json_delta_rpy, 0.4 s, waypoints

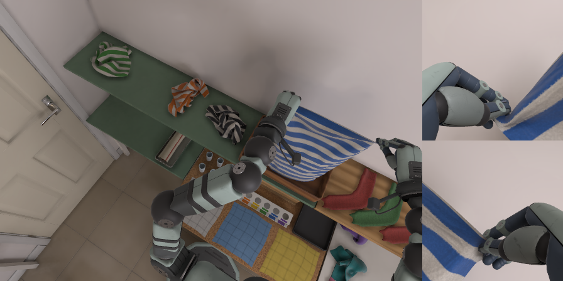R 589 -122 893, 65 42 -63, 58 28 77, 0, tips 14 43 104, 20 48 107, 4 34 102, -11 38 102. L 577 125 895, 77 -3 -64, -64 -6 -76, 0, tips 16 -38 105, 18 -45 106, 3 -37 105, -10 -38 102. Base. Camera 130 147 1431, 39 17 -91, 52 -85 6

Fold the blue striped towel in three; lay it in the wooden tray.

{"right": {"position": {"x": -0.8, "y": 0.2, "z": 1.1}, "rotation": {"roll": 0.1, "pitch": -0.1, "yaw": 0.0}, "thumb": {"thumb_x": 3.0, "thumb_y": 27.3, "thumb_z": -15.8}, "index": {"index_x": -4.6, "index_y": -25.7, "index_z": -12.0}, "middle": {"middle_x": 0.5, "middle_y": -2.7, "middle_z": -2.4}, "ring": {"ring_x": 0.0, "ring_y": 0.2, "ring_z": 0.1}}, "left": {"position": {"x": -0.3, "y": 0.7, "z": 1.1}, "rotation": {"roll": 0.0, "pitch": -0.1, "yaw": 0.0}, "thumb": {"thumb_x": 0.8, "thumb_y": -29.5, "thumb_z": -16.8}, "index": {"index_x": -2.4, "index_y": 21.6, "index_z": -9.8}, "middle": {"middle_x": 1.4, "middle_y": 7.5, "middle_z": -5.2}, "ring": {"ring_x": 0.0, "ring_y": -0.1, "ring_z": 0.1}}, "base": {"forward": 0.0, "left": 0.2, "turn_left": 0.0}}
